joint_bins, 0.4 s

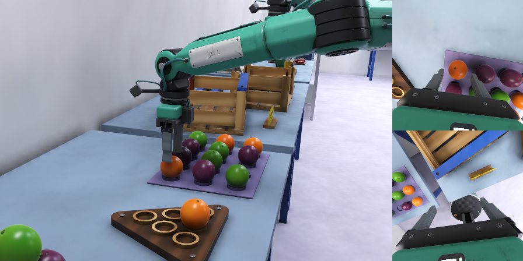R joints 94 10 -82 86 -87 99 -103, 575 52 265, 0 0 -100, 0 -100 0, 110. L joints 91 65 -110 72 96 -72 20, 618 585 72, 0 0 -100, 24 -97 0, 67. Torso joints 683. Camera 70 1473 415, 46 -85 -27, -87 -49 4

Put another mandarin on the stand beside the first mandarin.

128 128 128 128 128 128 128 255 116 124 129 122 128 138 126 143 128
